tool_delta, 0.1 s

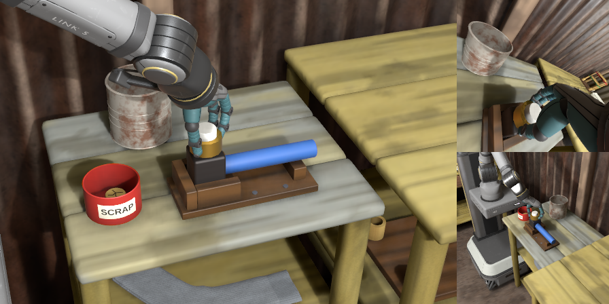R -25 567 809, -1 100 -1, 51 1 86, 37, tips 11 14 104, 20 64 105, 6 63 105. Base. Camera 666, 1 59 81, 100 -1 0

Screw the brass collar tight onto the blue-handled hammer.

R501499500499500547485t506544481i498477493m498477491 B500500500
